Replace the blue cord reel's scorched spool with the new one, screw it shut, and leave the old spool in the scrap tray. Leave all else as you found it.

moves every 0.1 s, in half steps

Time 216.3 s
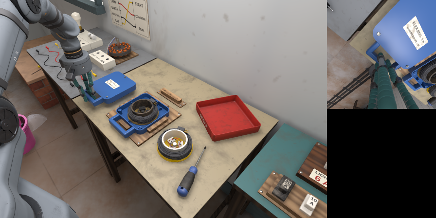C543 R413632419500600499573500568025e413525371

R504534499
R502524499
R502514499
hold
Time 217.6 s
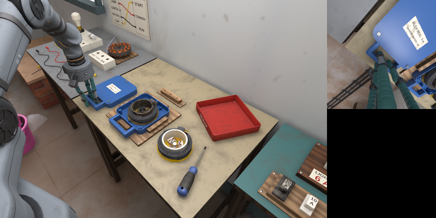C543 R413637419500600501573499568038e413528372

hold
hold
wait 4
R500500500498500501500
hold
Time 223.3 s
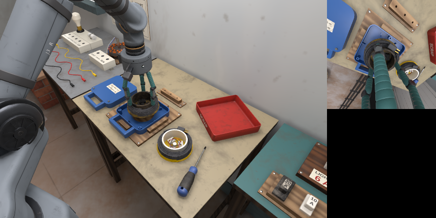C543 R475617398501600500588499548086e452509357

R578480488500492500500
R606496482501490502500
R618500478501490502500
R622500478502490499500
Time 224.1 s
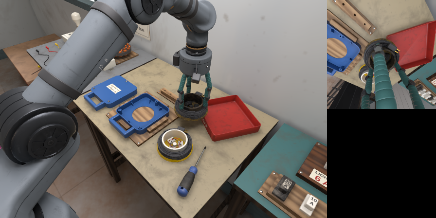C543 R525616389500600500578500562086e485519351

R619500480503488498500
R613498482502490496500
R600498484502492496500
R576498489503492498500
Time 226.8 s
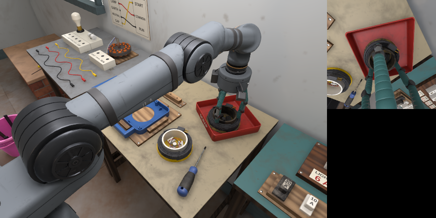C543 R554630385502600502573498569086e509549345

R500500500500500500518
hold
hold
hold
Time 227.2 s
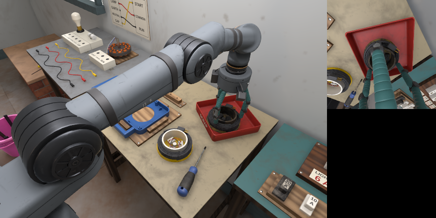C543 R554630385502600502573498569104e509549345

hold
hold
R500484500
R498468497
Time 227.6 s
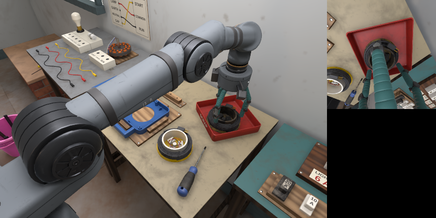C543 R554628385502600502573498569104e509548345

R481456487e474426502
R459452478500500500503
R435464468
R421486456
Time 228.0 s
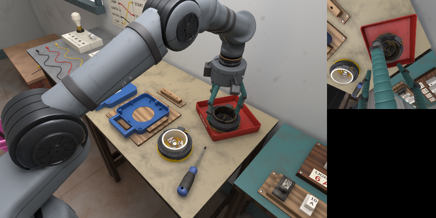C543 R544620379502600502572497569107e501529344

R411496449497500502500
R401498446
R393498442497500502503
R394496439497500502500
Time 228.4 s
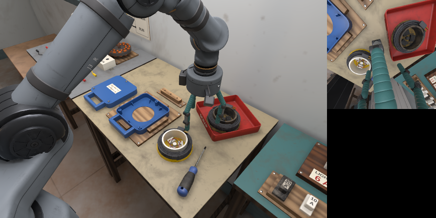C543 R523619367502600502572497569110e486512340

R402496443495500504500
R412498450
R430500462
R450500472
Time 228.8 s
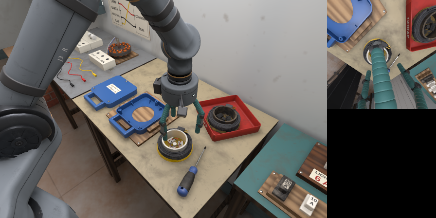C543 R506619357501600501572498569110e473502335

R471500484
R490500493
hold
R500502500
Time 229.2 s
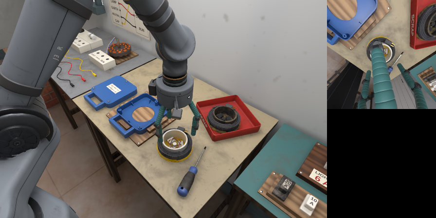C543 R503619356500600500572499569110e471501334

R500502500498500501500
R500500500
hold
hold
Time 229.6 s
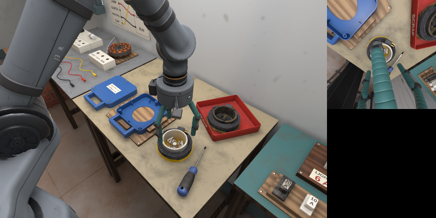C543 R503619356500600500572500569110e472501335

R501516502500500500495
R501532502500500500492
R501544502
R501544502e511530512
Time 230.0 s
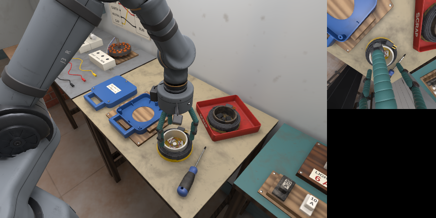C543 R504626356500600499572501569102e474505337

R500540500
R499530498
R500516500
R500506500500500500460
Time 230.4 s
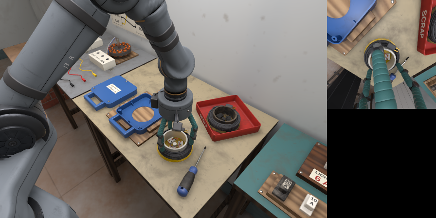C543 R504632356500600500572500569102e476509339

R500500500500500500460
R500498500500500500460
R500500500500500500460
R500500500500500500460
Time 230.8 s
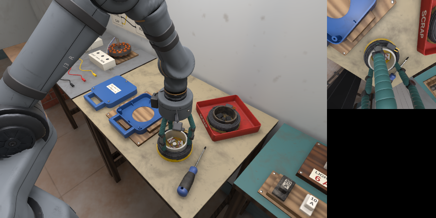C543 R504631356500600500572500569087e476509339

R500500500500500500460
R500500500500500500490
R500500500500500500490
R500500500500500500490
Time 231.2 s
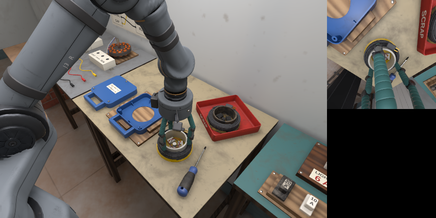C543 R504631356500600500572500569086e476509339

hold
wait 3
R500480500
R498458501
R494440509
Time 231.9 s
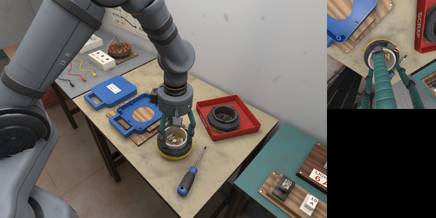C543 R503626357500600500572500569088e475507337

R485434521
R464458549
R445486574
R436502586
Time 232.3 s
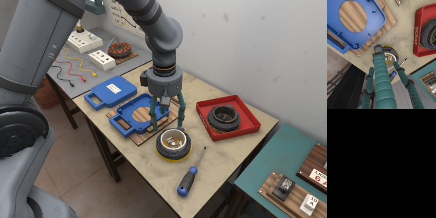C543 R495618368500600499572500569079e466502340

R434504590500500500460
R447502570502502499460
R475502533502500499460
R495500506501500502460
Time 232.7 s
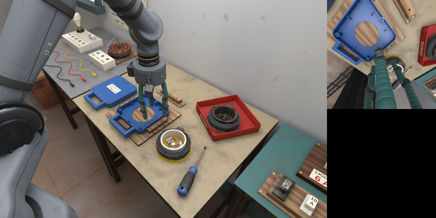C543 R486619380501600499573500569061e458505348

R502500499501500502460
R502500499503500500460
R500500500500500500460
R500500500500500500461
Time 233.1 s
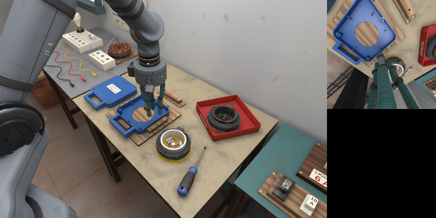C543 R486618380500600499573500569025e459505348

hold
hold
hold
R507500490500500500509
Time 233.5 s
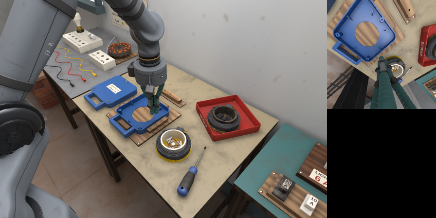C543 R486619380500600500573500569003e459505348

R515500479500500500523
R518500474
R516500474500500500527
R514500475
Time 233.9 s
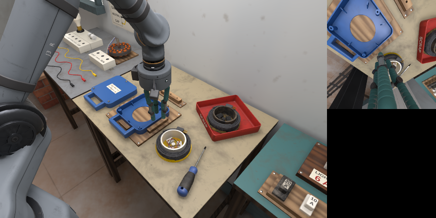C543 R490619374500600500573500569032e461504345

R515500477500500500523
R518500474
R518500474500500500517
R517500475
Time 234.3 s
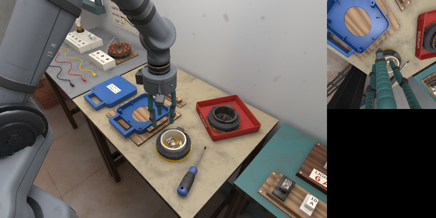C543 R493619369500600500573500569057e464502342

R515500477500500500522
R517500475
R516500474500500500519
R517498475
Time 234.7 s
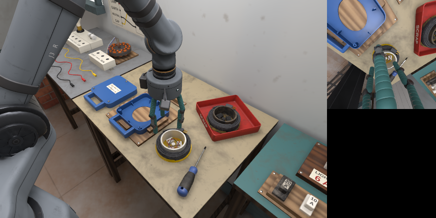C543 R497619364500600500573500569083e466502339

R517498475500500500521
R517500475
R517500475498500501517
R515500477
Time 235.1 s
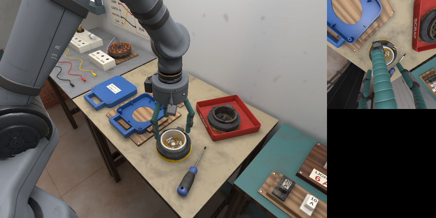C543 R501618358500600500573500569107e469501336

R515500479
R509500486
hold
hold
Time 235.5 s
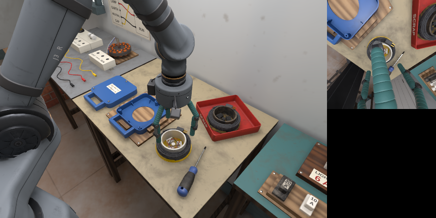C543 R502618356500600500573500569112e471501334

hold
hold
hold
R501518502500500500493
R502534503500500500490
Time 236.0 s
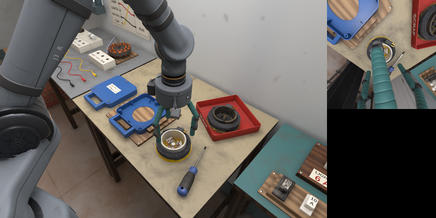C543 R502620356500600500572500569112e472501335

R502546503
R501546502
R500540500
R500530500
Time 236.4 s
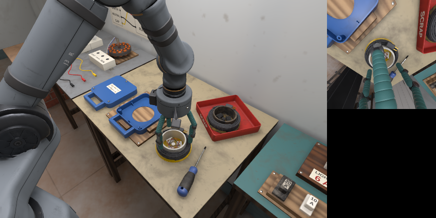C543 R503629356499600500572501569102e476507338

R498518501502502499500
R500506500502502499460
R500500500500500500460
R500500500500498500460
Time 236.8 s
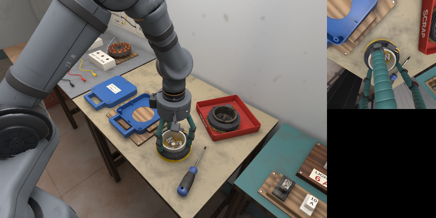C543 R503632356500600500573500568097e477509339

R500500500500500500460
R500500500500500500460
R500500500500500500490
R500500500500500500490
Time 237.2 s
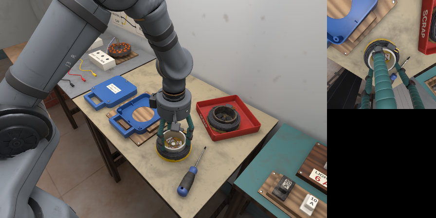C543 R503632356500600500573500568086e477509339

R500500500500500500490
hold
hold
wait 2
R500480500
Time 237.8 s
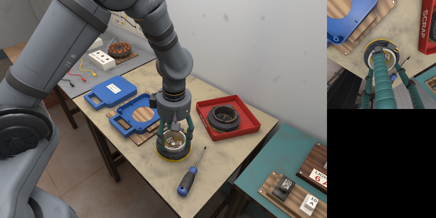C543 R503632356500600500573500568086e477509339

R498458501
R494440509
R485434521
R468454548
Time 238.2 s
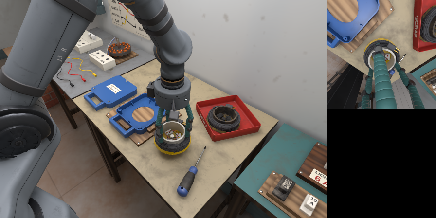C543 R501620358500600500573500568086e471502336

R447484573
R438500588
R436502589
R438500588
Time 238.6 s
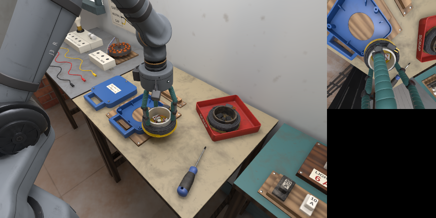C543 R489618376500600499573501568086e461503345

R441500585
R443502581
R449502572e463526537
R461500555
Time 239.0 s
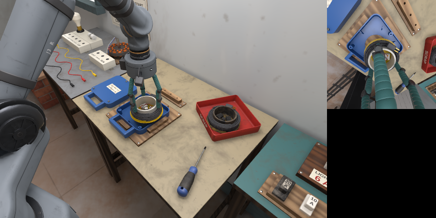C543 R476619393500600499573501568086e453508355

R474498536
R489498515
R498498504500500500500
hold
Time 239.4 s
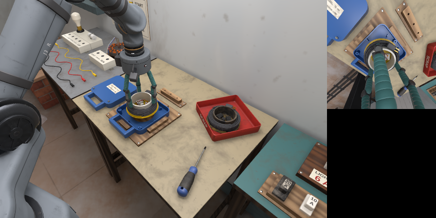C543 R473619398500600500573500568086e451510357

hold
hold
R502512499
R500526497
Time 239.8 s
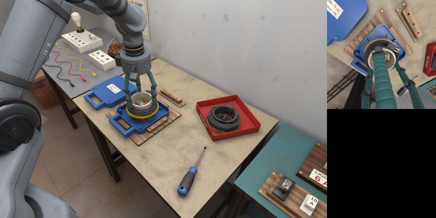C543 R473620398500600500573500568086e451511358

R499534498
R497534500
R499528498
R502516499
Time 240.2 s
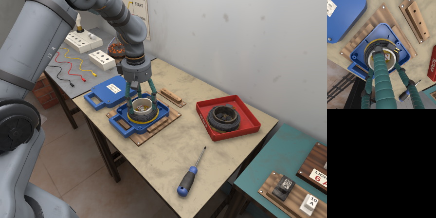C543 R473628398500600500573500568086e452515360

R502508499
hold
hold
R500500500500500500518
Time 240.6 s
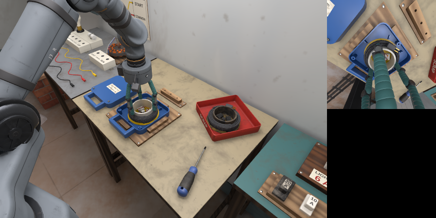C543 R473629398500600500573500568086e452515360

hold
hold
hold
hold
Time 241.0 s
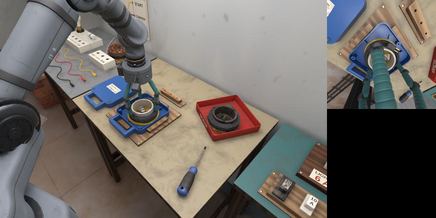C543 R473629398500600500573500568104e452515360

hold
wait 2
R500478500
R494458502500500500492
R467452512
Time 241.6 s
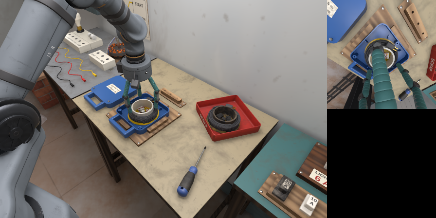C543 R473624398500600500573500568103e451513359

R435460523500500500480
R405480532
R387500538499500498482
R382508542
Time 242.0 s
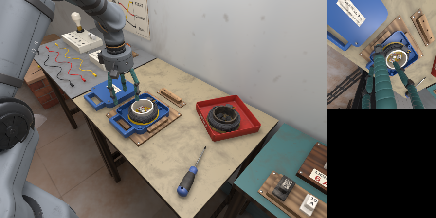C543 R454619404500600500573500568079e438510360

R382508542500500500479
R383508540
R382508542501500502485
R391508537
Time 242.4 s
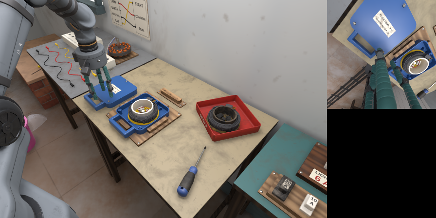C543 R428621413500600500573500568055e423515365

R406508534500500500491
R438512523
R467516512
R489512505
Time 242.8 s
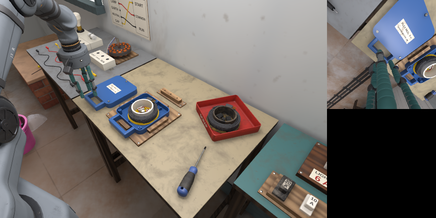C543 R413624418501600500573500568046e414520368

hold
hold
hold
hold
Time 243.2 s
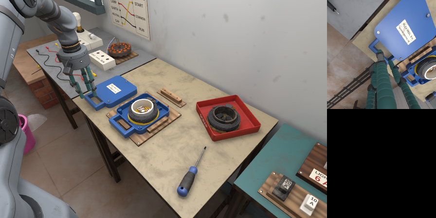C543 R413624418500600500573500568046e414520368

hold
R500516500
R498534501
R500544503
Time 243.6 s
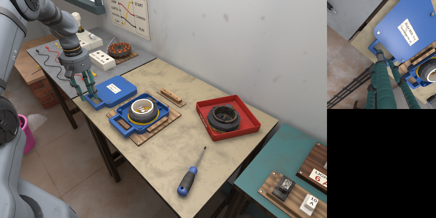C543 R413629419500600500573500568046e413522370

R500544503e494532509
R500540500
R497532500
R500518500
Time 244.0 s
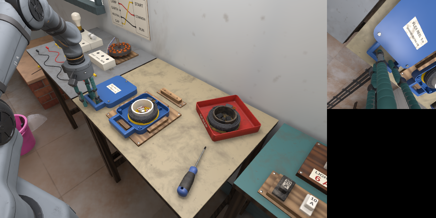C543 R413637419500600500573500568046e413529372

R501504502501500502460
R500500500500500500460
R500500500500500500460
R500500500500500500462
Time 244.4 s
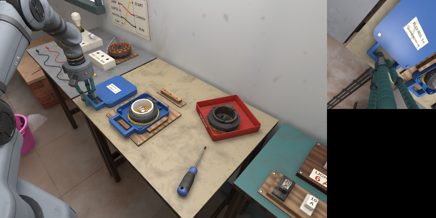C543 R413637419500600500573500568027e413529372

hold
hold
hold
hold
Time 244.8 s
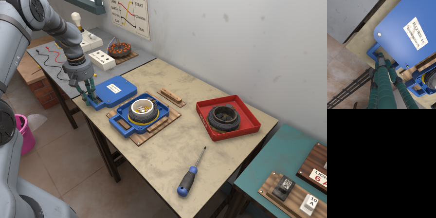C543 R413637419500600500573500568025e413529372

hold
hold
R500480500
R500456500
